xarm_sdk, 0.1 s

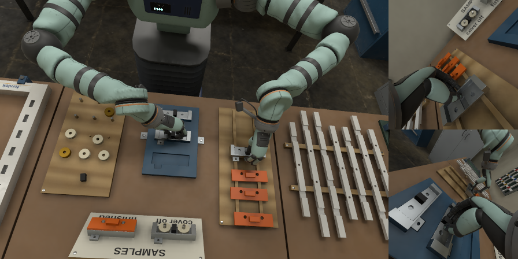R 523 41 30, 0 2 -100, 5 100 2, 13, tips 13 28 104, 20 53 105, 5 54 105. L 578 278 36, 0 -1 -100, -100 -1 0, 2, tips 13 -32 105, 21 -47 105, 6 -45 105. Camera 816 52 677, -44 8 -90, -5 99 11
right.set_servo_cartesian([522.6, 40.9, 30.1, 179.0, 0.0, 176.9])
right.set_gripper_position(139)
right.move_thumb(13.0, 27.8, 104.0)
right.move_index(20.2, 53.2, 105.2)
right.move_middle(5.5, 53.9, 104.7)
left.set_servo_cartesian([577.5, 277.5, 35.5, 180.0, -0.5, -89.6])
left.set_gripper_position(18)
left.move_thumb(13.0, -31.6, 104.8)
left.move_index(20.6, -46.6, 105.4)
left.move_middle(5.8, -45.1, 105.4)

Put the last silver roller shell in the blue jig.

right.set_servo_cartesian([522.7, 40.6, 42.8, 178.9, 0.0, 176.9])
right.set_gripper_position(246)
right.move_thumb(13.1, 21.3, 104.0)
right.move_index(20.2, 57.7, 105.1)
right.move_middle(5.5, 57.0, 104.7)
left.set_servo_cartesian([577.5, 277.3, 34.5, 179.9, -0.4, -89.6])
left.set_gripper_position(5)
left.move_thumb(13.0, -35.5, 104.6)
left.move_index(19.5, -43.1, 105.3)
left.move_middle(5.2, -43.5, 105.5)
